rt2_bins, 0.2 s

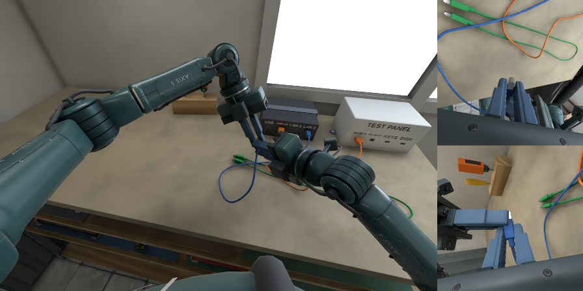R 489 -1 149, 64 67 -38, 0 -50 -87, 13. L 514 7 154, -20 -50 -84, 2 -86 50, 12. Base. Head 13 42. Camera 111 18 485, 73 16 -67, 22 -98 0

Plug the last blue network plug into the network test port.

0 128 128 128 128 128 128 255 128 128 128 128 128 128 193 128 128 128 128 128
